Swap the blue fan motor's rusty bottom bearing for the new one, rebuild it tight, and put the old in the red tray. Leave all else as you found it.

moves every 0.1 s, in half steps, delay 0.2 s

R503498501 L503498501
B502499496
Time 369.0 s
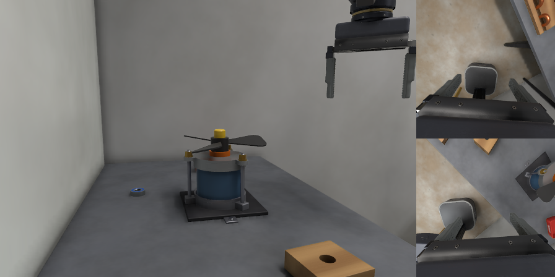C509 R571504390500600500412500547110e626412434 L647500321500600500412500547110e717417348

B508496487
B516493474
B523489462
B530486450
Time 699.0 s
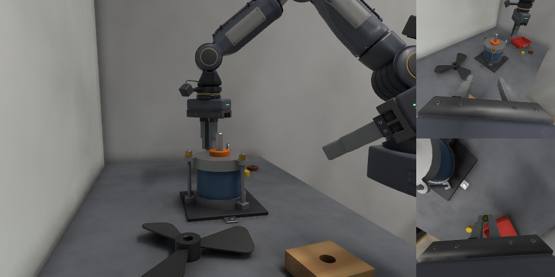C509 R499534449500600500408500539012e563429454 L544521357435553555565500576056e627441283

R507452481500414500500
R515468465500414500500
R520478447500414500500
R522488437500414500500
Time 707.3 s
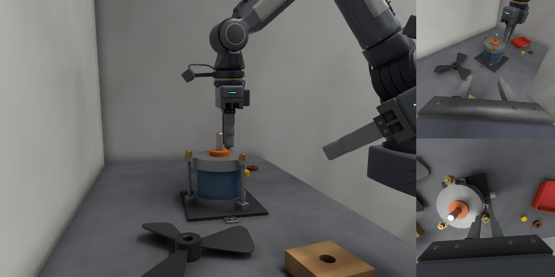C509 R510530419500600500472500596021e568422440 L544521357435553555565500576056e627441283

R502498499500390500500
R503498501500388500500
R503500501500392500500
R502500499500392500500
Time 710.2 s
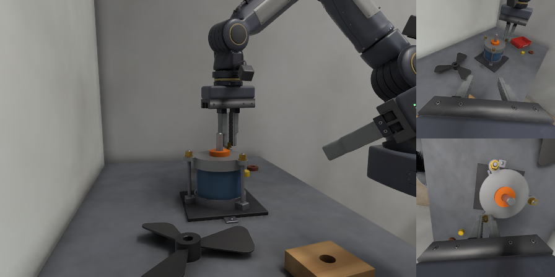C509 R510530419500600500402500479012e566424448 L544521357435553555565500576056e627441283

R503500501500608500500
R503500501500610500500
R503500501500610500500
R503500501500608500500
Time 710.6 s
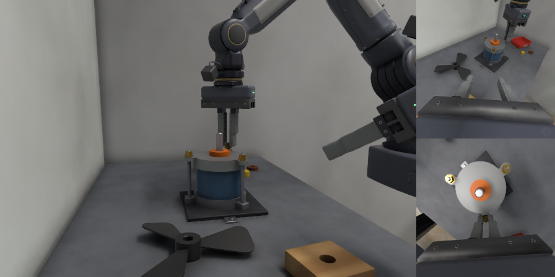C509 R510530419500600500419500558012e567423444 L544521357435553555565500576056e627441283

R503500501500610500500
R503500501502612499500e503496463
R503500501500612500500
R503500501500610500500
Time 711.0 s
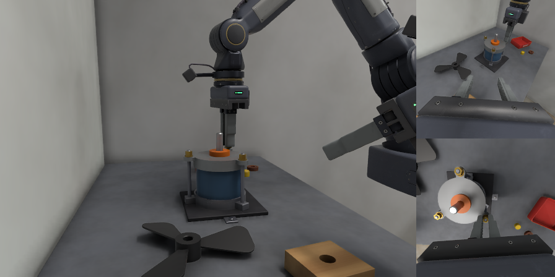C509 R510530419500600500488500599012e568422438 L544521357435553555565500576056e627441283

R503500501500610500500
R503500501500610500500
R503500501499608498500
R503500501500610500500
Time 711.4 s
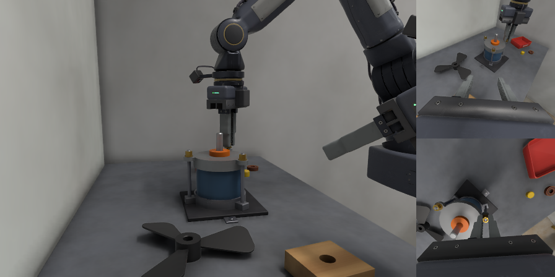C509 R510530419500600500566500576012e569421431 L544521357435553555565500576056e627441283

R502500499500610500500
R502500499500612500500
R502500499500612500500
R502500499500602500500
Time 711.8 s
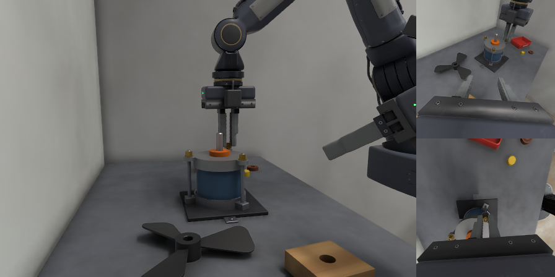C509 R510530419500600500600500501012e570421423 L544521357435553555565500576056e627441283

R502498499500562500500
hold
hold
R502498499500500500500
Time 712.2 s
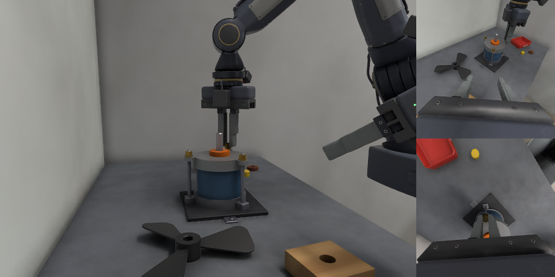C509 R510530419500600500589500454012e571422418 L544521357435553555565500576056e627441283

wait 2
R502498499500496500510
R502498499500490500509
R502498499500474500500
R502498499500454500500
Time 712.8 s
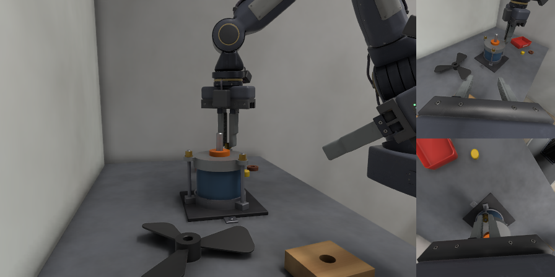C509 R510530419500600500590500457012e571422418 L544521357435553555565500576056e627441283

R502500499500426500500
R501500502500402500500
R502498504500392500500
R501498502500390500500
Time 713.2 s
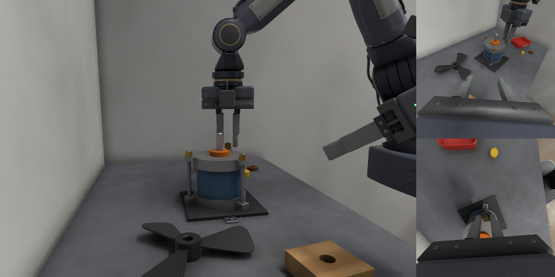C509 R510530418500600500600500508021e570421423 L544521357435553555565500576056e627441283

R503498501500390500500
R503498501500392500500
R503498501500388500500
R502500499500392500500
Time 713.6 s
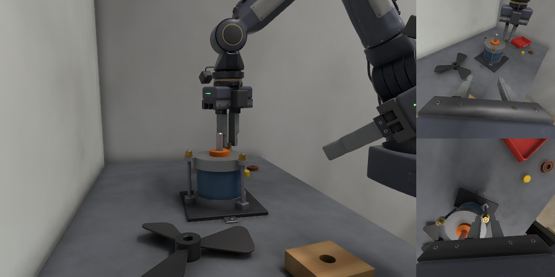C509 R510530419500600500560500580021e569421432 L544521357435553555565500576056e627441283

R502498499500392500500
R503498501500392500500
R503498501500390500500
R503500501500388500500
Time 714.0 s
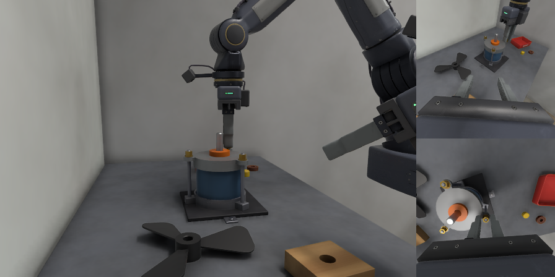C509 R510530419500600500482500598021e568422438 L544521357435553555565500576056e627441283

R501500502500390500500
R500498500500392500500
R502498499500390500500
R502498499500390500500
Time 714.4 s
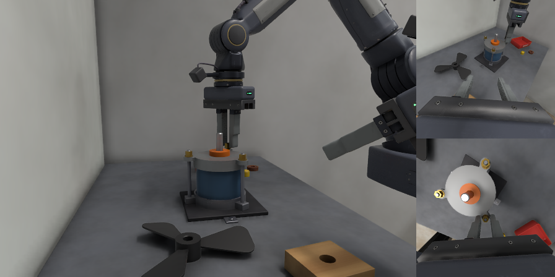C509 R510530419500600500415500552021e567423444 L544521357435553555565500576056e627441283

R503498501500388500500
R503498501500390500500
R502500499500392500500
R502500499500390500500
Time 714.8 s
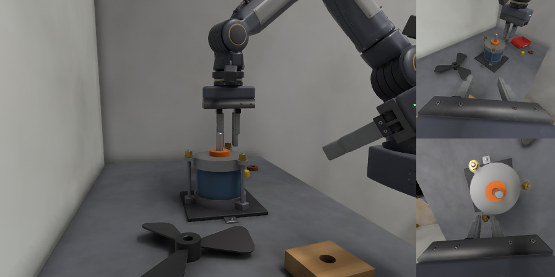C509 R510530419500600500404500472021e566425449 L544521357435553555565500576056e627441283

R503498501500390500500
R503498501500388500500
R502498499500388500500
R502498499498396501500
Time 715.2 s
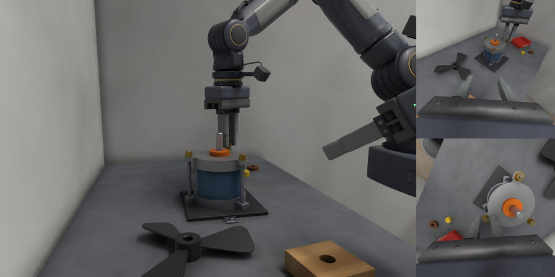C509 R510530419500600500456500410021e565427453 L544521357435553555565500576056e627441283

R502498499498438501500
R503500501500478500500
hold
hold
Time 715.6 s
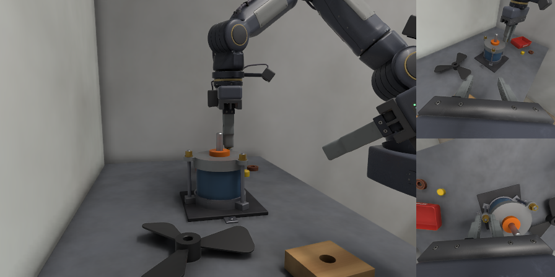C509 R510530419500600500505500400021e564428456 L544521357435553555565500576056e627441283

R500498500500504500479
R500498500500510500500
R502498499501526502500
R502498499501546502500
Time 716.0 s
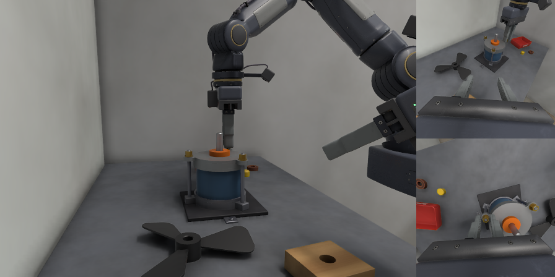C509 R510530419501600500502500400014e564428456 L544521357435553555565500576056e627441283

R503498501500574500500
R503498501500598500500
R503498501500606500500
R502498499500612500500
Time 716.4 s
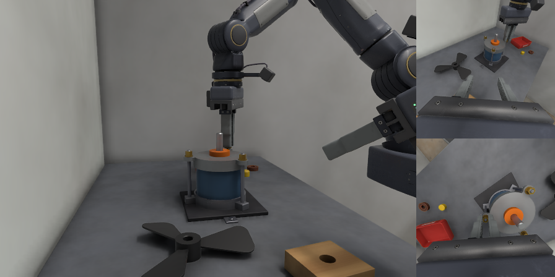C509 R510530419500600500451500413012e565427453 L544521357435553555565500576056e627441283

R502498499500610500500
R502498499501610502500
R502498499500610500500
R502498499500608500500
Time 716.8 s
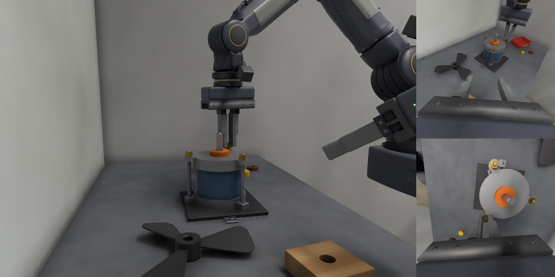C509 R510531419500600500402500479012e566425448 L544521357435553555565500576056e627441283

R502498499501610502500
R502498499500610500500
R502498499500608500500
R502498499500610500500
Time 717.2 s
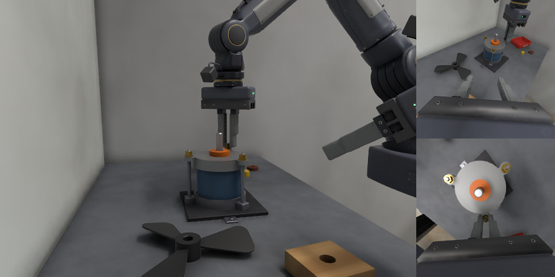C509 R510531419500600500418500558012e567423443 L544521357435553555565500576056e627441283

R502498499500610500500
R502498499500612500500
R502498499500612500500
R503498501500610500500
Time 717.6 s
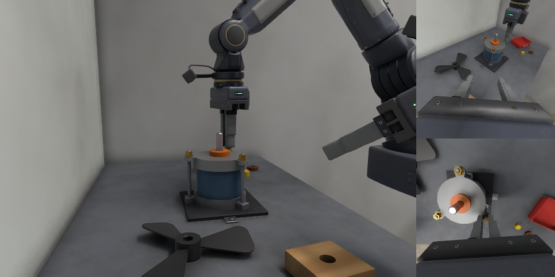C509 R510531419500600500488500599012e568422438 L544521357435553555565500576056e627441283

R503498501502610499500
R503498501502610499500e504498459
R503498501500608500500
R503498501500608500500
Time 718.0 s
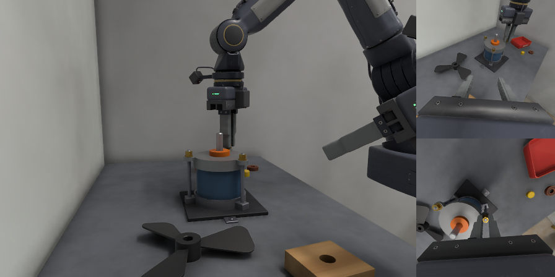C509 R510531419500600500566500575012e569421431 L544521357435553555565500576056e627441283

R503498501500608500500
R503498501500610500500
R503498501501610497500
R503498501499604498500
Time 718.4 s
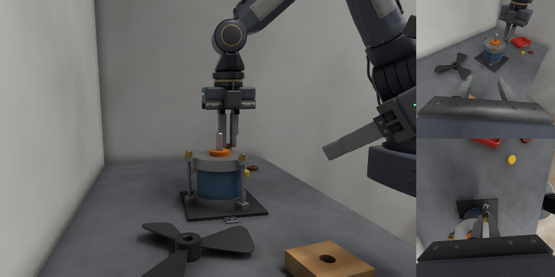C509 R510531419500600500600500502012e570421423 L544521357435553555565500576056e627441283

R503498501500564500500
R503498501500522500500
hold
hold
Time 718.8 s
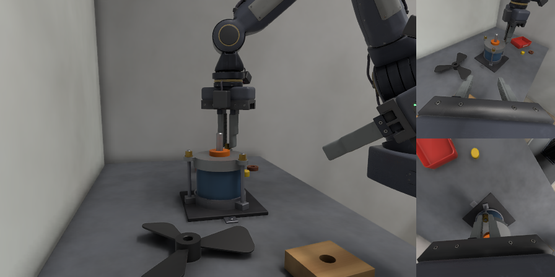C509 R510531419500600500589500454012e571422418 L544521357435553555565500576056e627441283

R503498501500496500510
R503498501500492500508
R503498501500474500500
R502498499500454500500
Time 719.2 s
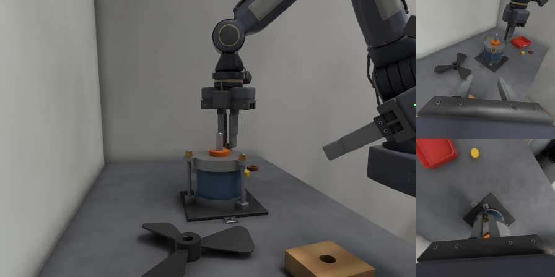C509 R510531419500600500590500457019e571422418 L544521357435553555565500576056e627441283

R502498499500426500500
R501498502500400500500
R501498502500390500500
R500498500500392500500
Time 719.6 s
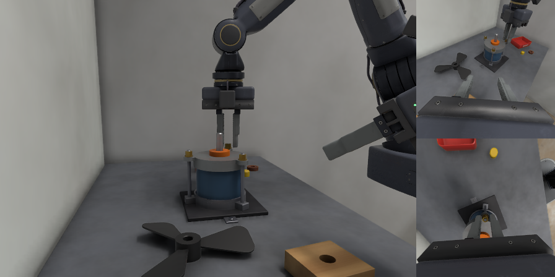C509 R510531419500600500600500509020e570421424 L544521357435553555565500576056e627441283

R502498499500390500500
R503498501500388500500
R503498501500392500500
R503500501500392500500
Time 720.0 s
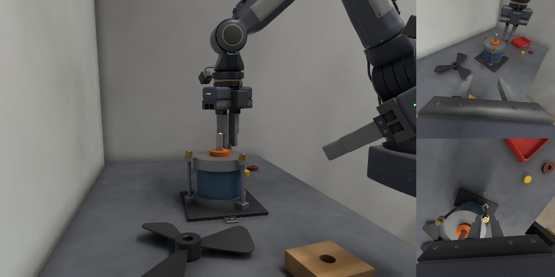C509 R510530419500600500560500580020e569421432 L544521357435553555565500576056e627441283

R502500499500388500500
R502498499500390500500
R503498501500390500500
R501498502500390500500
